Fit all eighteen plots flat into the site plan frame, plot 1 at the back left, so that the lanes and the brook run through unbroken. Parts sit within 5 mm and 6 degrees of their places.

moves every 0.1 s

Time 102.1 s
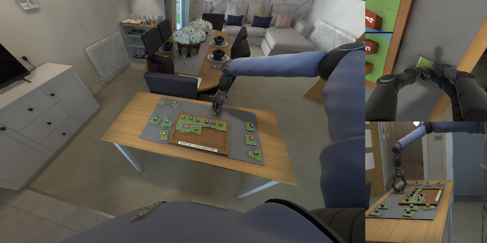C550 R565677430499600501492499600022t500477677i515523678m485522678e632547354

Rt500510496i500492497m500492497
Rt500513495i500491497m500490497
R499497499t500512496i500491498m500489497
R499493499t500511496i500494498m500488496
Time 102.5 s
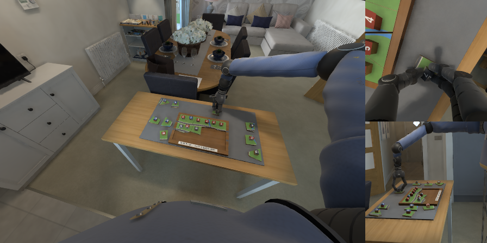C550 R565677430499600501492499600012t500483675i515514676m485520678e632547354

R499487498t500509497i500496499m500487496
R499480497500498499500t500504499i500501500m500492498
R499475495500493499500t500503500i500502501m500494499
R499474490500484500500t500502500
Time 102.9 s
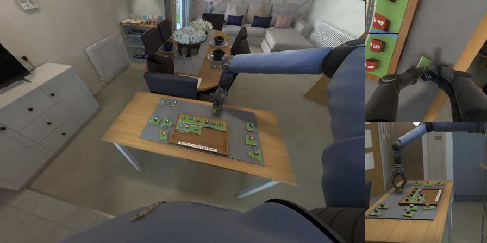C550 R565670429500600501487499599012t500483676i515515676m485520679e633544353

R500477483500475500500t500502500i500502501m500495499e508482493
R500486479500468500500t500501499m500495498e508485493
R499492478499465500500t500501499i500502500m500496498e508488493
R499498477499464500500e508491493
